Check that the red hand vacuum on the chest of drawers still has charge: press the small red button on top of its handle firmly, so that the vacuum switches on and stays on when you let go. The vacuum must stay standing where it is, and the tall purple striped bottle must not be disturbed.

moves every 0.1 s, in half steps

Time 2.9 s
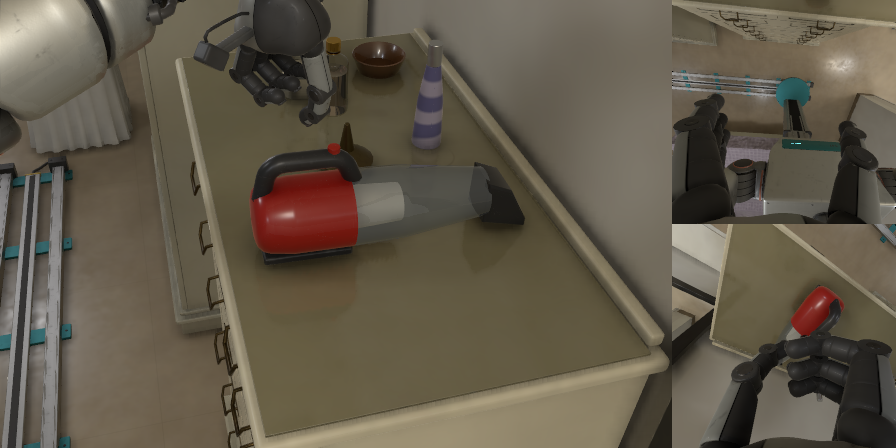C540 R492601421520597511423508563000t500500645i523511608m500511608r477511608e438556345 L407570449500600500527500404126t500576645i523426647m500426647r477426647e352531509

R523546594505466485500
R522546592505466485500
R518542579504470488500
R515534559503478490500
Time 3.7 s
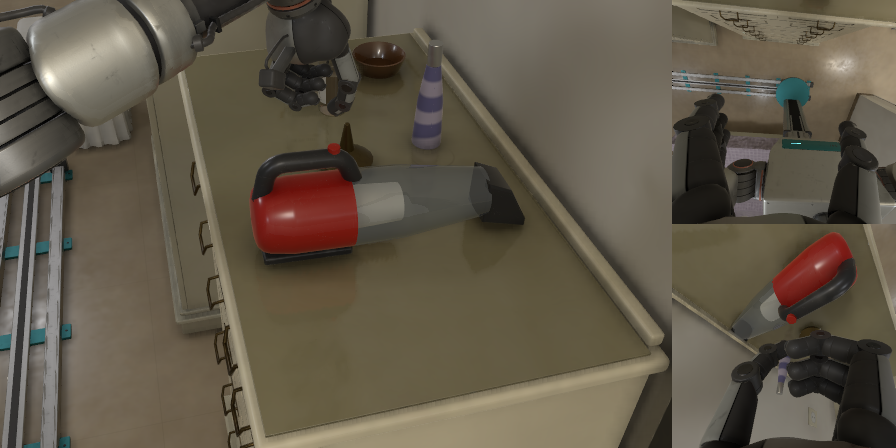C540 R498613446526594521409517537000t500500645i523511608m500511608r477511608e439569364 L407570449500600500527500404126t500576645i523426647m500426647r477426647e352531509

hold
R499512503
R500530506
R500542506
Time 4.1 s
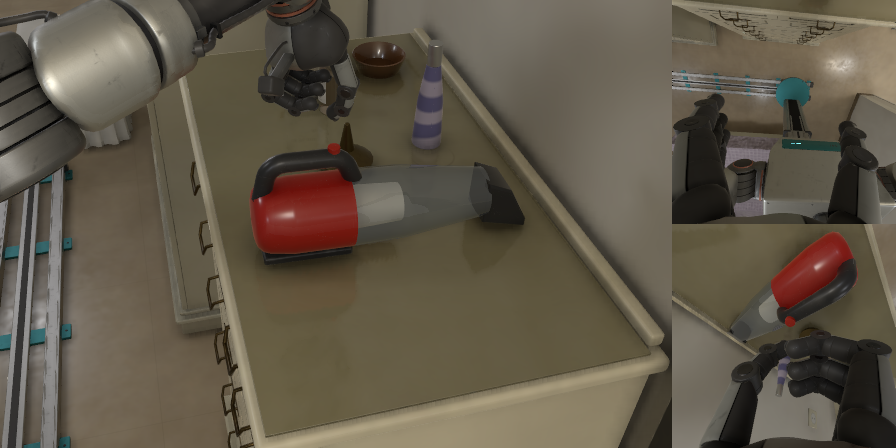C540 R498617447526594521409517537000t500500645i523511608m500511608r477511608e439570364 L407570449500600500527500404126t500576645i523426647m500426647r477426647e352531509

R500544504
R500538500e503506492
R500528500
R500522500
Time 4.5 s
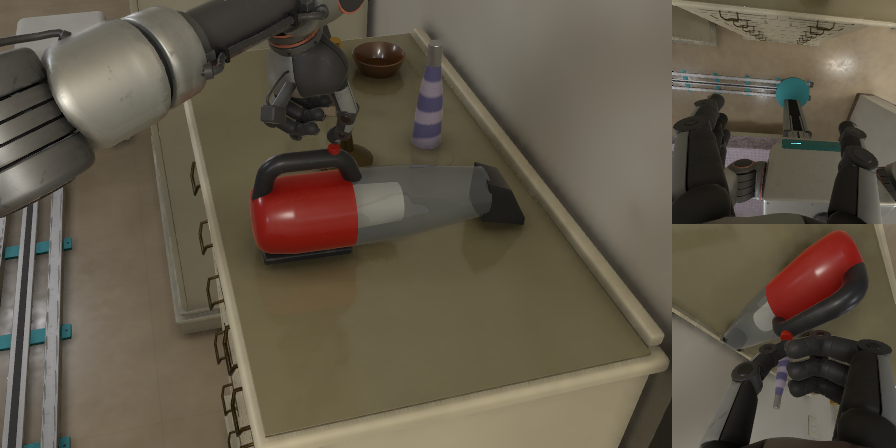C540 R498625447526594521409517537000t500500645i523511608m500511608r477511608e440572363 L407570449500600500527500404126t500576645i523426647m500426647r477426647e352531509

R501522502
R501520502
hold
Rt500498501
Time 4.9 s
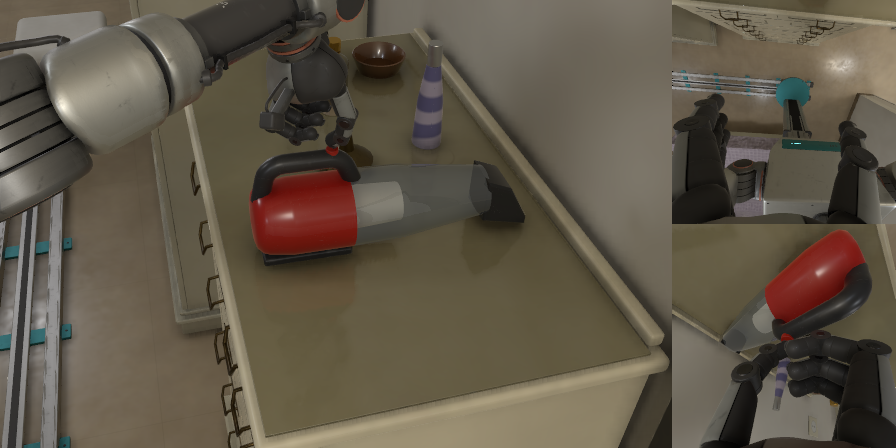C540 R498626447527594522409518537000t500501644i523511608m500511608r477511608e441573363 L406570449500600500527500404126t500576645i523426647m500426647r477426647e352531509

hold
Rt500498502
R501506502
R500486500
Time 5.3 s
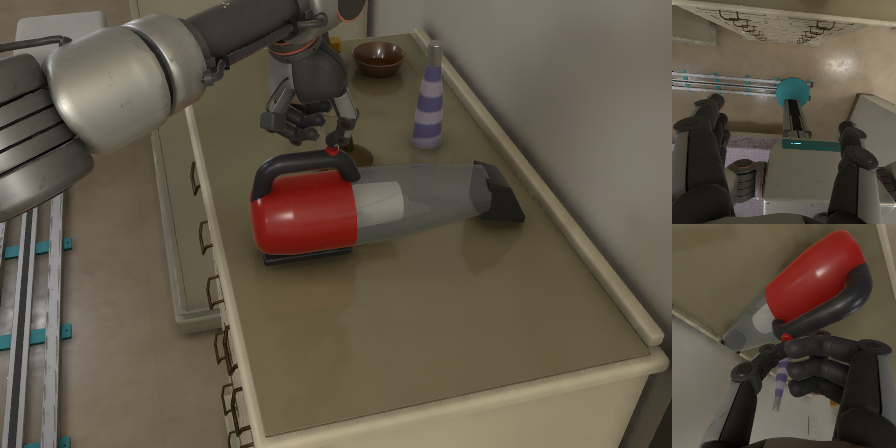C540 R498626447527594522409517537000t500501644i523511608m500511608r477511608e441573363 L406570449500600500527500404126t500576645i523426647m500426647r477426647e352531509

R497458497t500498502
R491432493
R477424481t500501500
R464428469
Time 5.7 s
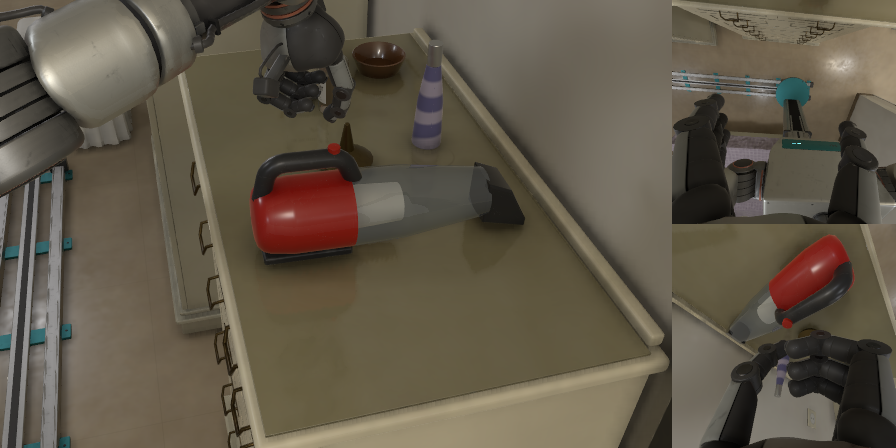C540 R495614445526594521409517537000t500499646i523511608m500511608r477511608e439566360 L407570449500600500527500404126t500576645i523426647m500426647r477426647e352531509

R452440461t500501499
R445456455
R451472459501500502500
R461484468
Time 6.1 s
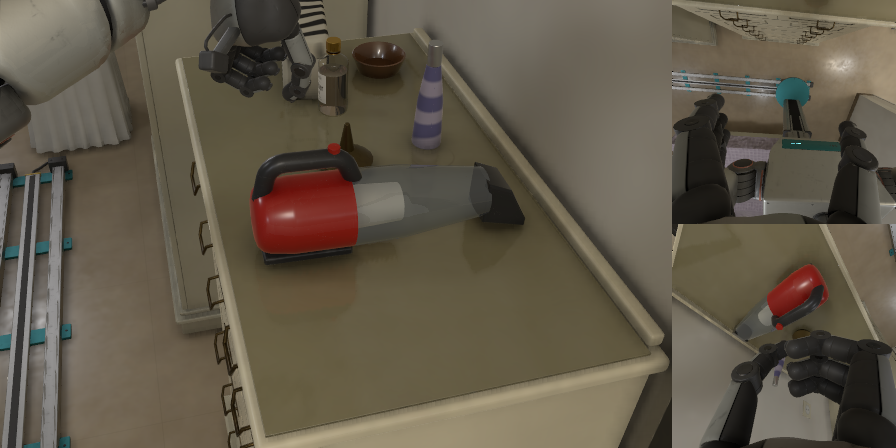C540 R484603436527594522409518537000t500500645i523511608m500511608r477511608e437555347 L407570449500600500527500404126t500576645i523426647m500426647r477426647e352531509

R475492480
hold
hold
R501502502
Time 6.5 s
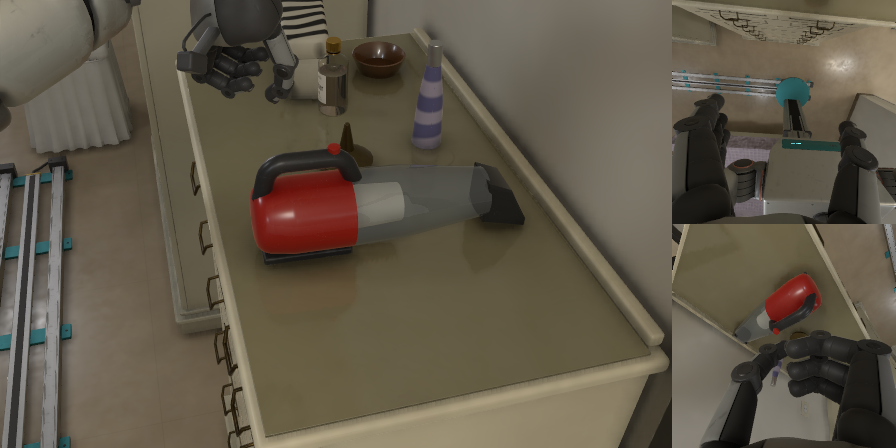C540 R481602433526594522409517537000t500500645i523511608m500511608r477511608e436553343 L407570449500600500527500404126t500576645i523426647m500426647r477426647e352531509

hold
hold
Rt500499501i500500501m500500501r500500501
Rt500487505i500505513m500504513r500505513
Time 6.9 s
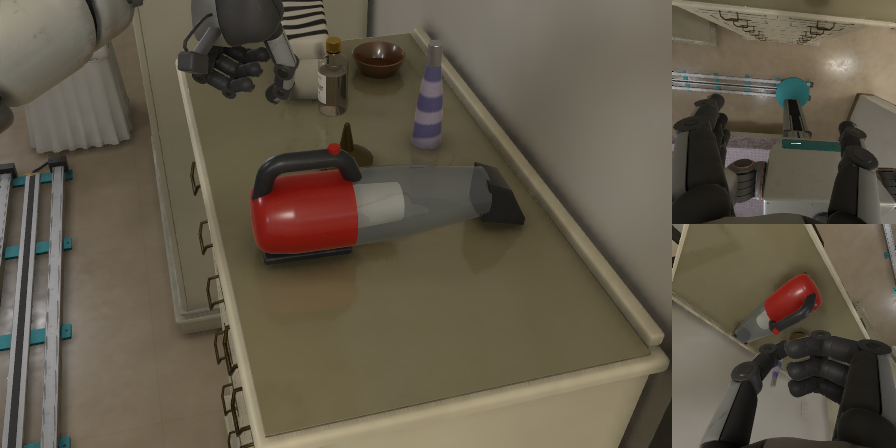C540 R481602433526594522409517537000t500500645i523511609m500511609r477511609e436553343 L407570449500600500527500404126t500576645i523426647m500426647r477426647e352531509

Rt500462508i500523532m500523532r500523532
Rt500444505i500548536m500548536r500548536
Rt500442498i500556522m500556522r500556522
Rt500454492
